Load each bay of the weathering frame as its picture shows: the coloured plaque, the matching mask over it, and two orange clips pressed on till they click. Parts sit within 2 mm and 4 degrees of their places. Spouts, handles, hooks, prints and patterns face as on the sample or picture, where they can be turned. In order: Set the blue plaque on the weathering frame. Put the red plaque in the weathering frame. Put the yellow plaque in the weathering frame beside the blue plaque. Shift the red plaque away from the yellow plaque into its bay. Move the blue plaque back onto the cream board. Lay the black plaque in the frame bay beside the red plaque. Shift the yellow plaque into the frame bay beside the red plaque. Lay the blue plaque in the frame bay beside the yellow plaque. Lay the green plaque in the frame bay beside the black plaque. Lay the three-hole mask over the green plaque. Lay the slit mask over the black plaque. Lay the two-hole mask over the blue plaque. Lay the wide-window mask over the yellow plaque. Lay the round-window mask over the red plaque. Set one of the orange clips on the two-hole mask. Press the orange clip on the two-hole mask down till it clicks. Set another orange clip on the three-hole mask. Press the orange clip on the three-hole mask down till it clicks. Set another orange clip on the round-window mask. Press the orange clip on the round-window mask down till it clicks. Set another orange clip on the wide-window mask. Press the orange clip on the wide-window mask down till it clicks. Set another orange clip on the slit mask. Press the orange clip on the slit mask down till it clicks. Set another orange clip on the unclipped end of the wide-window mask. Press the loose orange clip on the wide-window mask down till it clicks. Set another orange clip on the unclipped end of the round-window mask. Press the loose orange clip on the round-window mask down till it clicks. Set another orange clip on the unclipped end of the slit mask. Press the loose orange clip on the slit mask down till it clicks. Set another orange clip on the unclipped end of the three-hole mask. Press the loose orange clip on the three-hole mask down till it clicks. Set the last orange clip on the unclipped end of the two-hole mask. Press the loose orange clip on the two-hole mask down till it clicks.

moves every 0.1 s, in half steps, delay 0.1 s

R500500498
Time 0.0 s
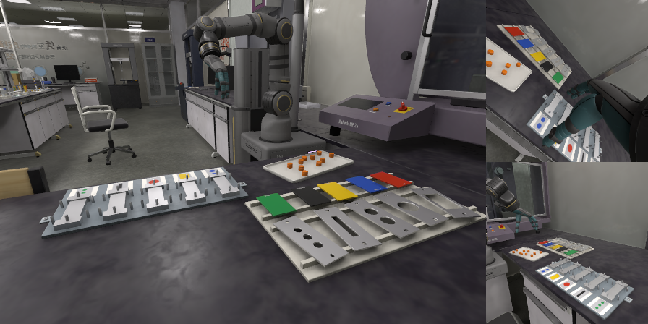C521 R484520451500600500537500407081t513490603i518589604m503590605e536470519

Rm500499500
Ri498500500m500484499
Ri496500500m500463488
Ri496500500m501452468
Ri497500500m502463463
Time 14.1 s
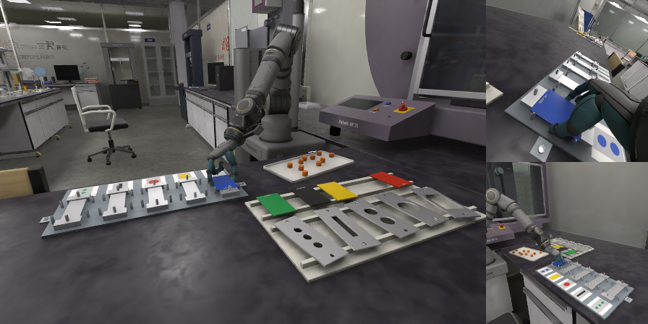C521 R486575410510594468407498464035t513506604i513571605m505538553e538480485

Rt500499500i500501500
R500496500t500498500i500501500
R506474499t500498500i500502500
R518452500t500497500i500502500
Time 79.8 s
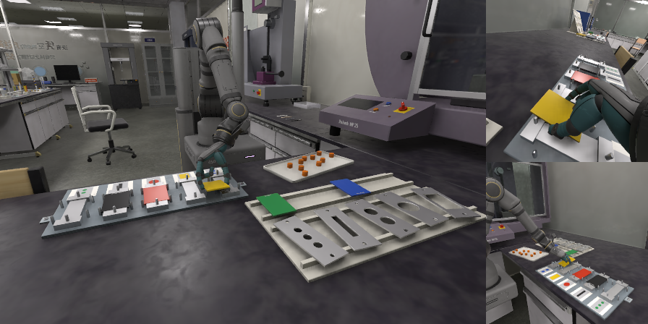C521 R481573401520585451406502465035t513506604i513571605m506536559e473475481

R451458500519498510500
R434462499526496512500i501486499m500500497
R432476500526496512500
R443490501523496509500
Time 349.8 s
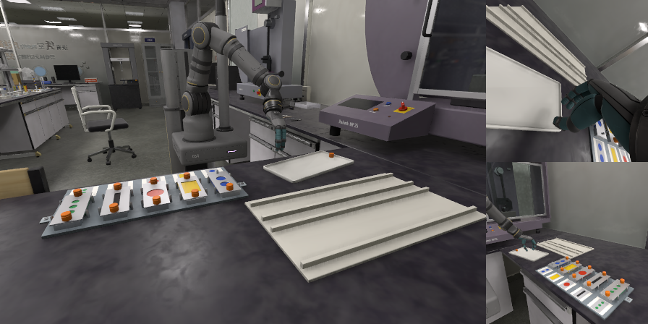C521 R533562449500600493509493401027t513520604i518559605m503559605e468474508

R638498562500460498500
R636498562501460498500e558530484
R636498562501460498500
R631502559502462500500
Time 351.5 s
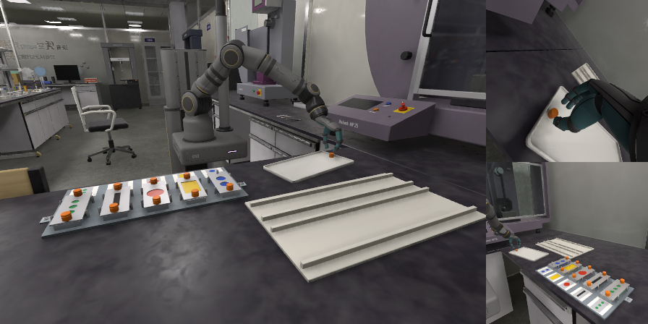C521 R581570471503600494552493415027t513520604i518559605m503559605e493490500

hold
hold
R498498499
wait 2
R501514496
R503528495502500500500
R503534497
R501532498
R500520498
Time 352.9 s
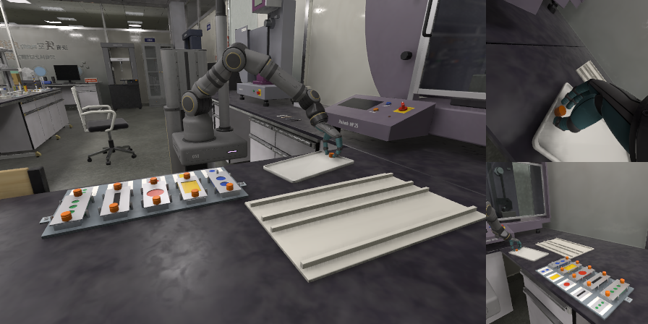C521 R582576470504600495552493415027t513520604i518559605m503559605e495493500

Rt500502500i500497500m500498500
Rt500507500i500492500m500492500
Rt500501500i500499500m501500500
Rt500506499i500497499m500498499
Rt500502500i500496500m500497500
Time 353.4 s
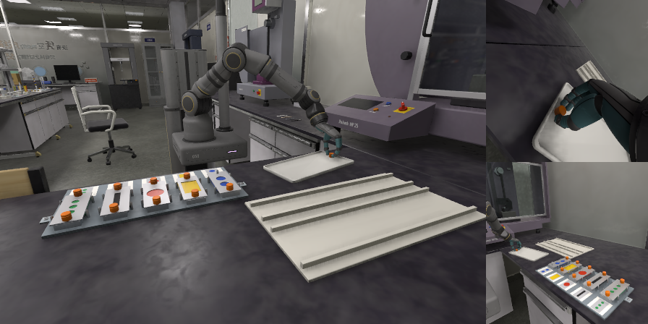C521 R582576470504600495552493415020t513523604i518555605m503556605e495493500

Rt500503500i500496500
Rt500502501i500496501
Rt500499500i500499500m501500500
Rt501505499i500496499m500499500
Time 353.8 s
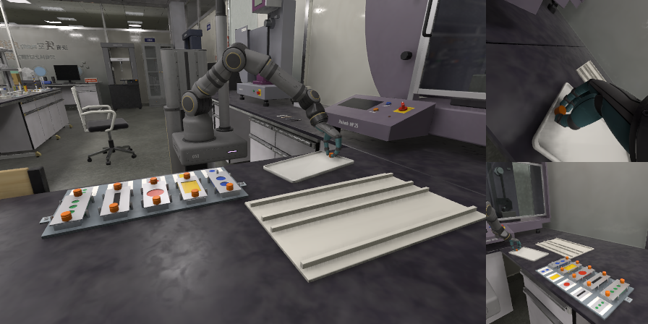C521 R582576470504600495552493415015t513525605i518552606m503552605e495493500

Rt501510497i500493497m500498499
R498496499t501513496i499492497m500497499
R498472499i499492497
R493446496t502512497i499490497m500497499
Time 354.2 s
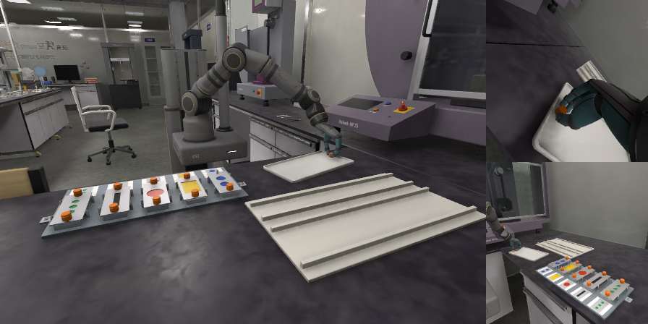C521 R582576470504600495552494415011t512528604i518552605m504550604e495493500

R467426483500508500500
R435422470500514500500
R405440455500520500500
R384462445500524500500
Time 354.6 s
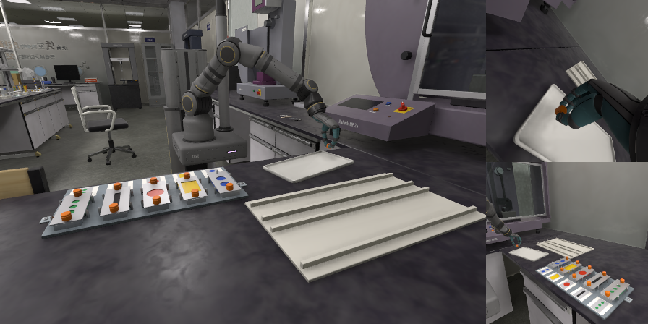C521 R576565467504600494548493413010t512528604i518552606m503550604e490488500

R375482439500526500500
R370492438500526500500
R368496437500526500500
R366498437500526502500
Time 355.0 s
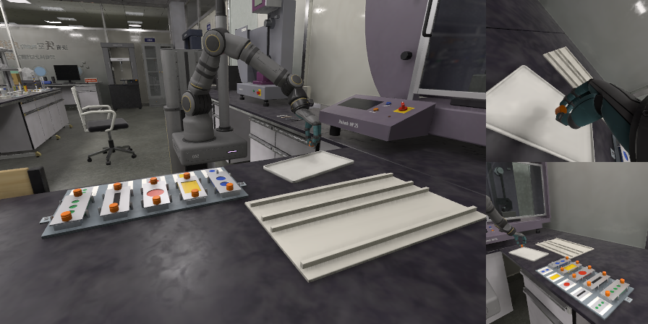C521 R557562458503600494536493407010t512528604i518552606m503550604e478479503

R366500437500528502500
R368500437500528502500
R368500437500526500500
R368498437500526500500
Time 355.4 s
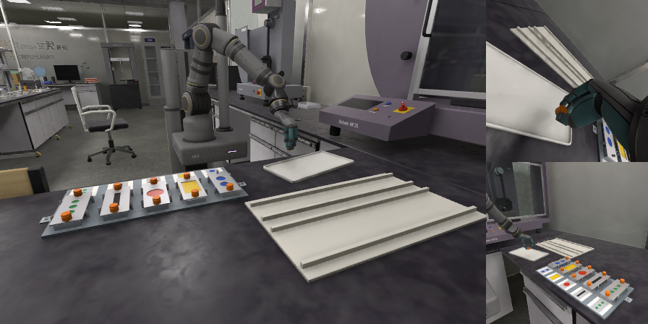C521 R536562449502600493522493403010t512528604i518552606m503550604e469475507

R368498437500526502500
R368498439500526502500
R370500438500526502500t504511496i499489496
R368500437500526500500
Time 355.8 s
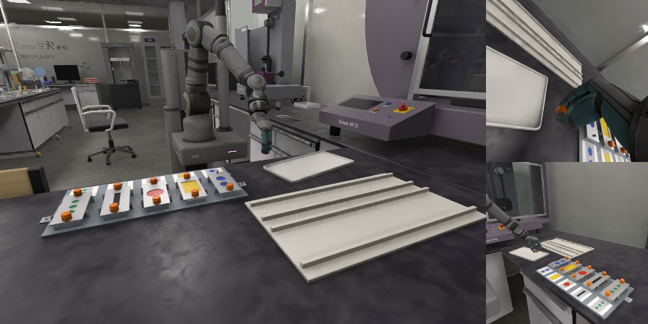C521 R515562439501600493509493401010t512528604i518552606m503550604e462472510

R368500437500528500500
R370500438500526500500
R382502444500524502500
R398506450500520502500
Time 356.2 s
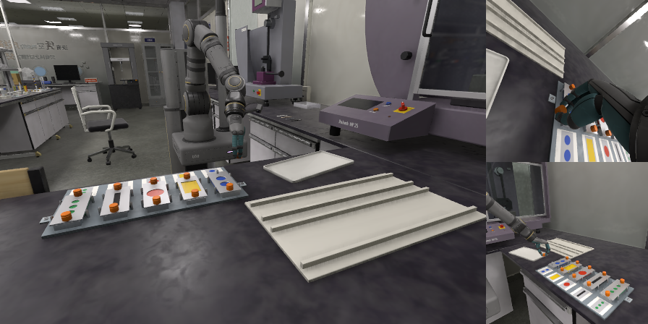C521 R495562429500600493494493400010t514528604i517552605m503549604e459471512

R423512463498516500500
R446518474498510500500
R470520485t501511496
R484520492
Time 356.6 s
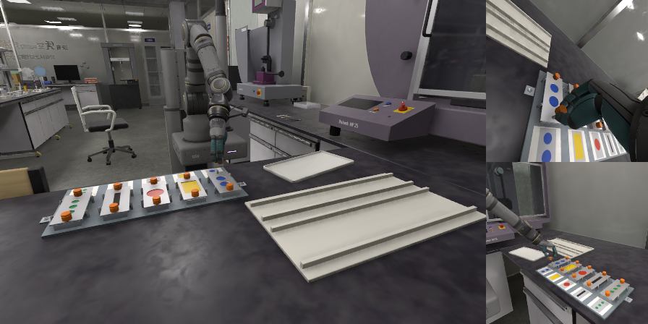C521 R483564423499600493486493401010t514528604i517552605m503549604e457472510

R493514498
R498508499
hold
hold
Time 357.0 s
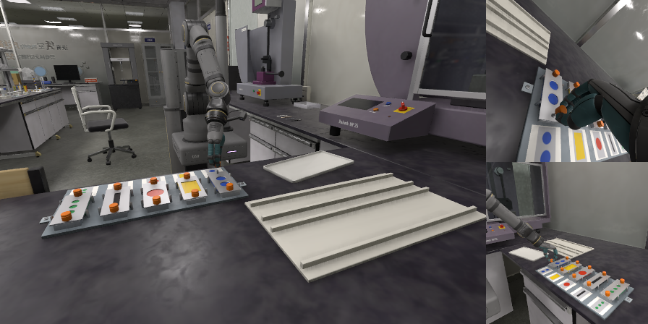C521 R482566423499600493486493401010t513528604i517552605m503549604e458472508

hold
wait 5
R496506499495502497500
R494512501493500496500
R497516503493500496500
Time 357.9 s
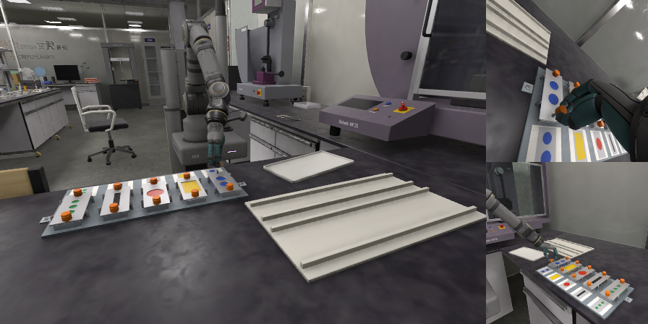C521 R482566423499600492485492401010t513528604i517552605m503549604e458472508

R499516502
R500518500
R500520500
hold
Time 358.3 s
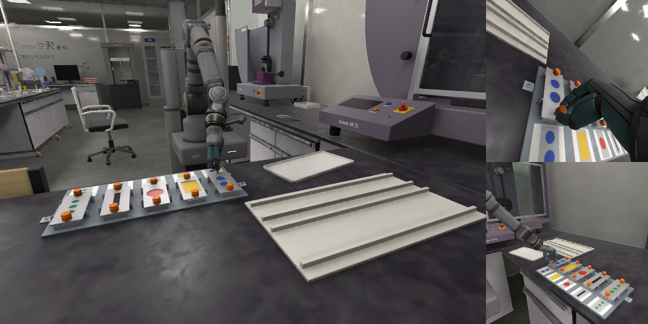C521 R481569423501599489485489402010t513528604i517552605m503549604e458472507

hold
hold
R500502500
hold
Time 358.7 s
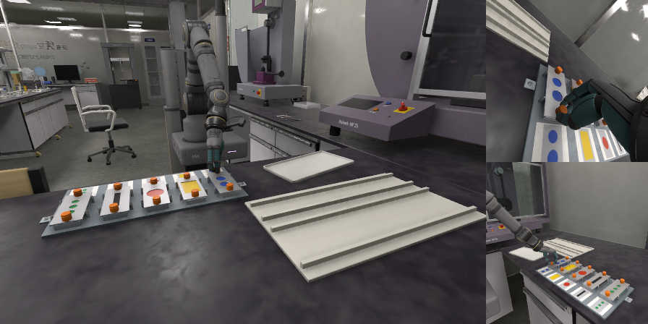C521 R481571423501599489485489402010t512528603i517552605m503549604e458473506

hold
Rt501508498i500491497m500499500
Rt500503499i500497499m500499500
Rt500499500i500501500m500501500
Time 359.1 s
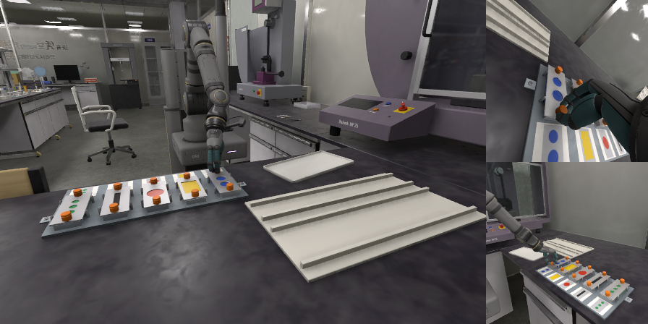C521 R481571423501599489485489402010t512528603i517552605m503549604e459473506

Ri500501500m500501500
Rt501498500i500502500m500502500
Rt501497500i500502500m500503500
Rt500496500i499504500m500505500
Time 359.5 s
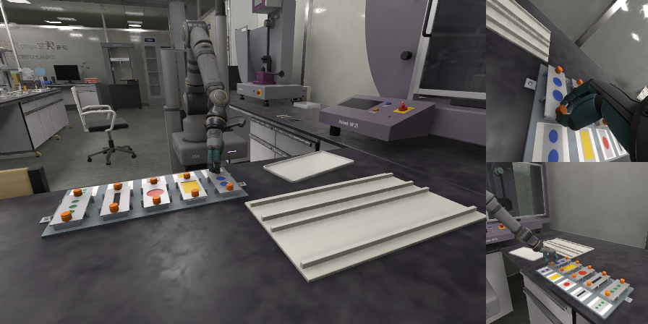C521 R481571423501599489485489402014t512526604i517554606m503551604e459473506

Rt500497500m500504500
Ri500503499m500504500
Rt500498501i501501500
R500496498m500502501
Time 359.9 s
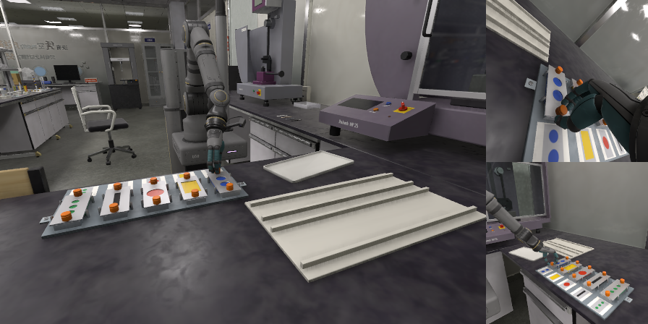C521 R481571423501599489485489402022t512523604i517558605m503556604e459473506

R500484498
R502472501
R506474517505500503500m500501500
R508484533509502504500
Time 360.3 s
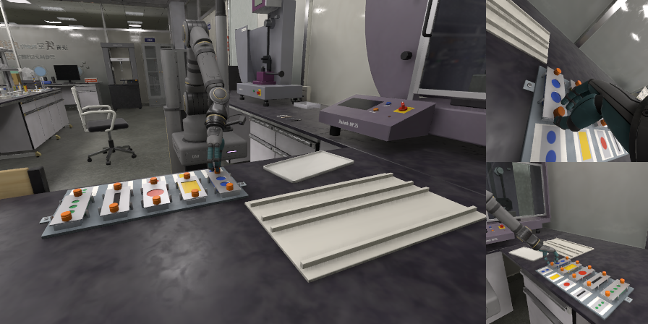C521 R482568423501599489485489402024t512521605i518558606m503558605e458472507

R507498529
R504506518
R501514504502500501500
R500520500
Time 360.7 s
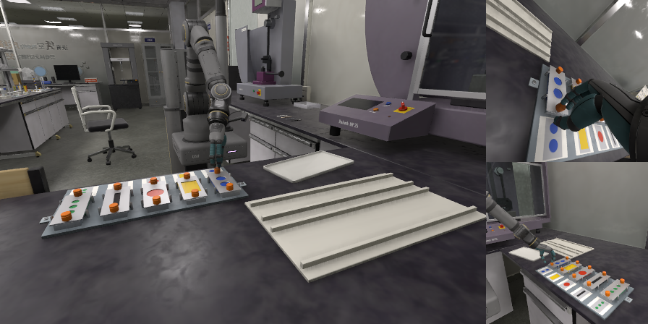C521 R483568427499600493485493401025t512521605i518558606m503558605e457472510

R500522500
R500528500
R500528500i500501500
hold
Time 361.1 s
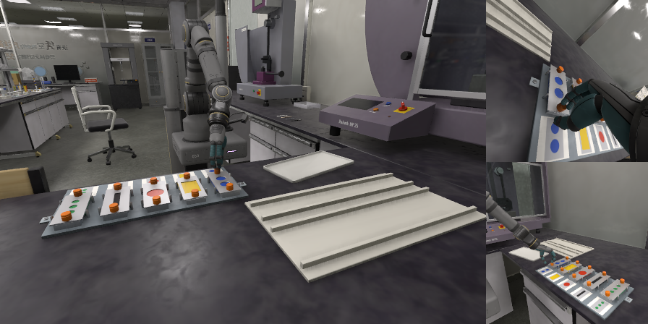C521 R483569427499600491485491402024t512521605i518557605m503558604e458472509

R500510502
R500496498m501501502
R496492484m501501502
R493494469m501501502
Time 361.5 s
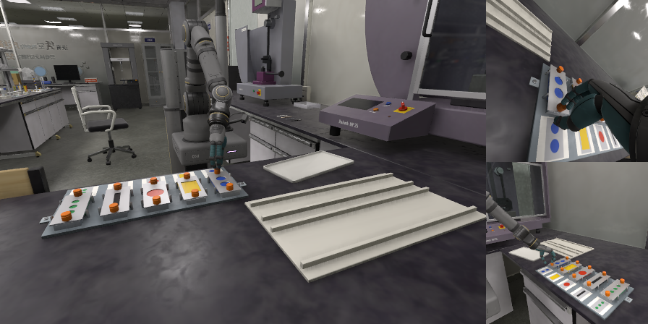C521 R482569427499600492485492402024t512521605i518558605m503558605e458472509

R492498467m500501501
R495506479m499500500
R498516490
R500522498m500499499
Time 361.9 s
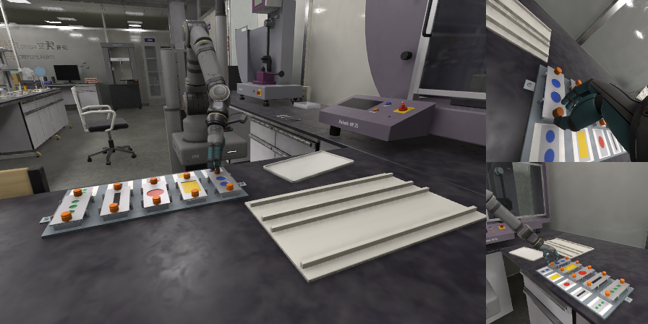C521 R482569423499600493485493401025t512521605i518559605m503559606e458473507

R500520498
hold
hold
hold
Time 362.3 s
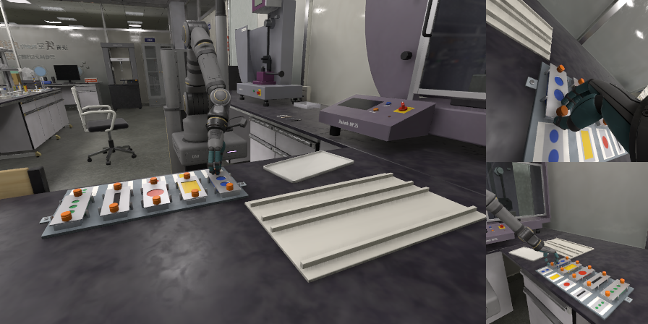C521 R482572423499600493485493401025t512521605i518559605m504558605e459473505

hold
Rt501503500i500497500m500497500
Rt501505500i500495500m500495500
Rt500505500i500495500m500495500
Rt500505500i500495500m500495500
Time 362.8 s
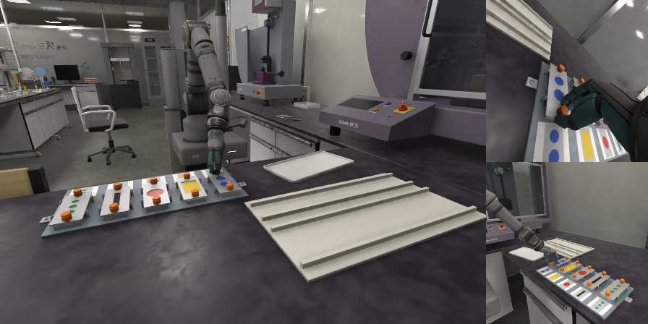C521 R482572423499600493485493401018t513524605i518555605m504555605e459473504

Rt500505500i500495500m500495500
Rt500504499i500497499m500498499
Rt501510497i500494498m500498499
R500500500t502516494i499490496m500496497
hold
R500496498t502515495i499489497m500494498
R500492498i500489496
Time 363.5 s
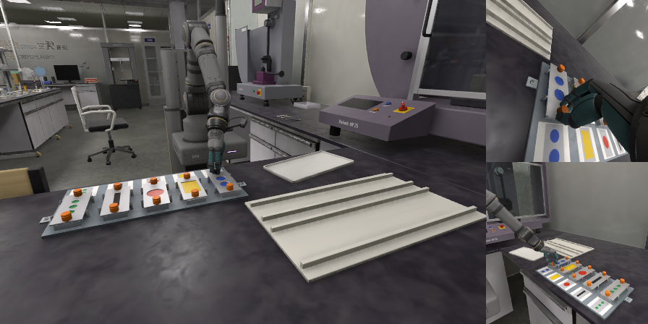C521 R482572423499600493485493401010t512529604i517552605m504551605e459473504

hold
hold
hold
hold
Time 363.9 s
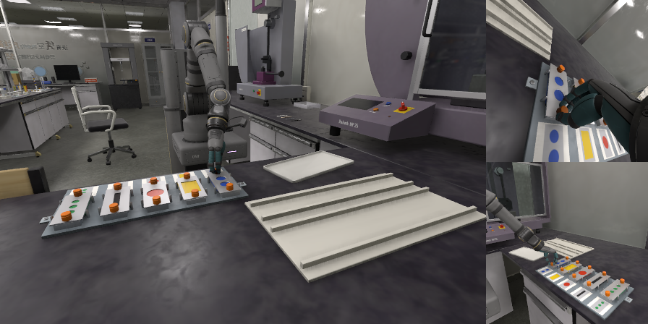C521 R482571423499600493485493401010t512528604i519550605m503550605e459473505

Rt501508498i499495499m500498499
Rt500501500i499500500m500501500
Rt500499500i500501500
Rt500499500i500501500m500502500
Rt500499500i501502500m500502500
R498498500t500498500i500503500m500503500
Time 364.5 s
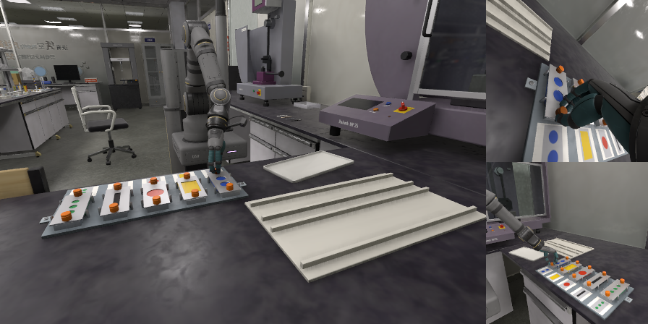C521 R482571423499600493485493401014t512525605i518552605m503552606e459473505

Rt501492500i500508500m500508500
Rt501487500i499513500m500513500
Rt501483500i499517500m500517500
Rt500482500i499519500m500517500
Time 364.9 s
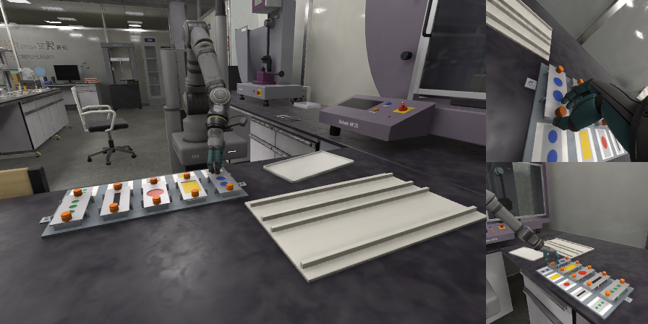C521 R482571423499600493485493401033t513517605i518562606m503562606e459473505

Rt500481500i500519500m500518500
Rt500481498i500518498m500519499
hold
hold
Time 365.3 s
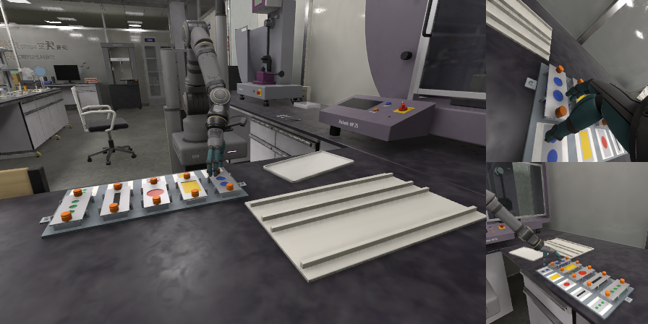C521 R482571423499600493485493401078t513494605i518585605m503585606e459473505

Ri500502500
Ri500501500
hold
hold
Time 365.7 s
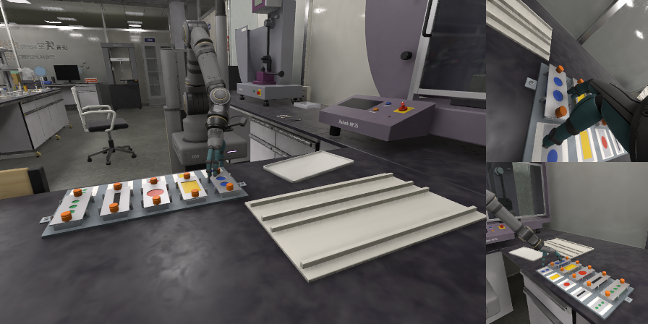C521 R482571423499600493485493401081t513490603i518589604m503589605e459473505

hold
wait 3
R500486500
R500462500
R500430498
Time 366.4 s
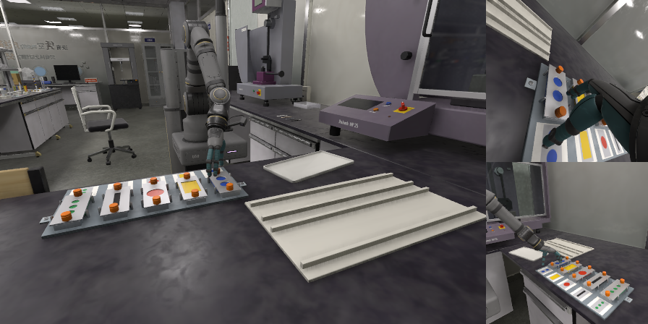C521 R482570423499600493485493401081t513490603i518586605m503589605e459473505

R500402498
R500384498
R500376500
R500386502
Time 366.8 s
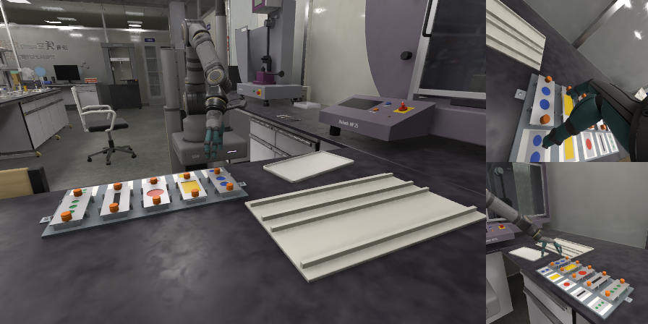C521 R481555423499600493485493401081t513490603i518587605m503589605e456471513

R500408502
R500434500
R500456500
R500472498
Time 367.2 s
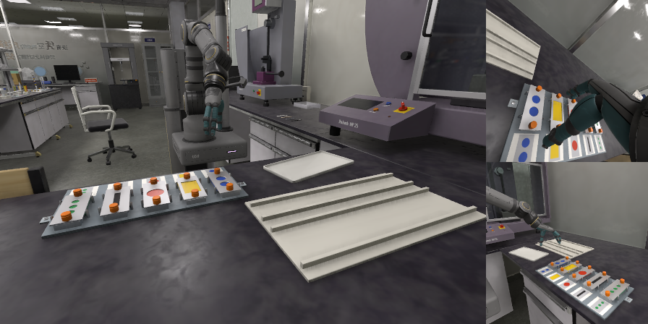C521 R482541423499600493485493401081t513490603i518587605m503589605e454470520

hold
hold
hold
hold
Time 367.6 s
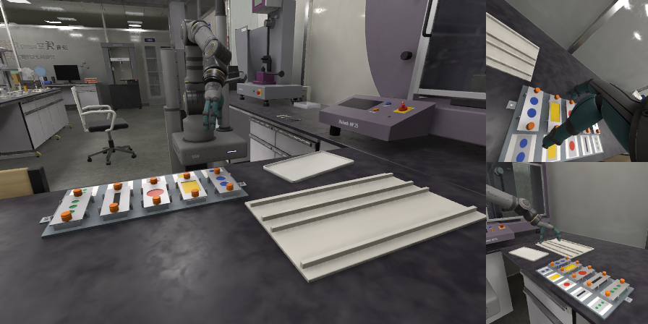C521 R482538423499600493485493401081t513490603i518587605m503589605e454470521

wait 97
R476498493
R450496487
R417492481
R394490476
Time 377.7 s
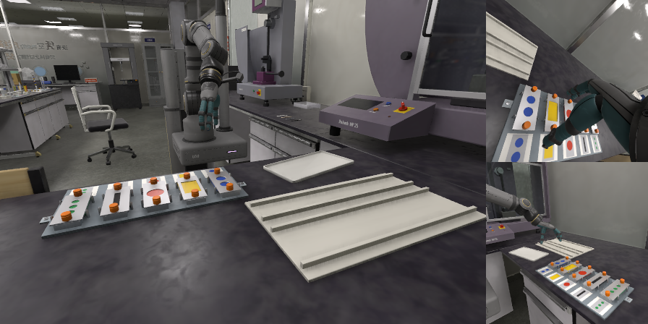C521 R477538422499600493485493401081t513490603i518588605m503589605e453470522

R383490475
R381490475
R398492477
R422492482
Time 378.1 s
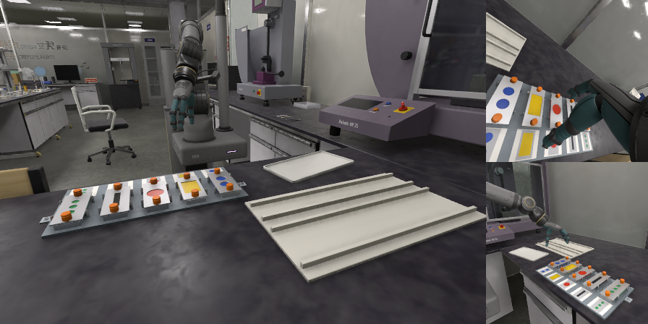C521 R460536418499600493485493401081t513490603i518588605m503589605e451470522

R452494489
R476496493
hold
hold
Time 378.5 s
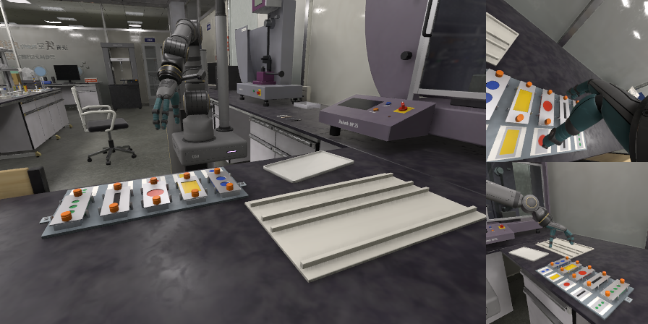C521 R452536417499600493485493401081t513490603i518588605m503589605e451470522

hold
hold
hold
hold
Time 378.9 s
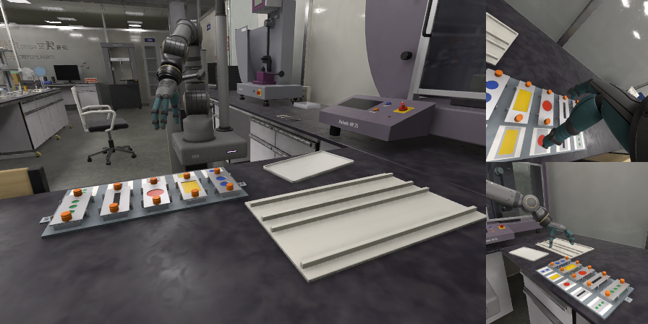C521 R452536416499600493485493401081t513490603i518588605m503589605e451470521

hold
hold
hold
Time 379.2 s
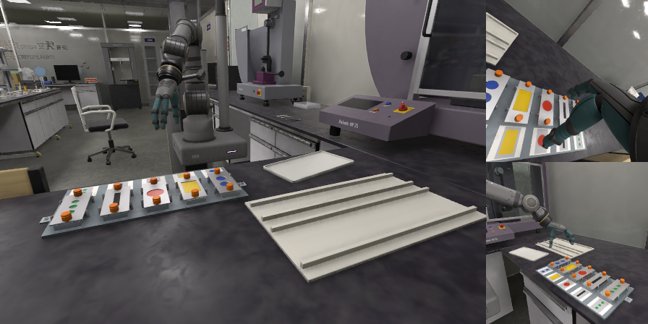C521 R452536416499600493485493401081t513490603i518588605m503589605e451470521

hold
hold
hold
hold
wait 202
done
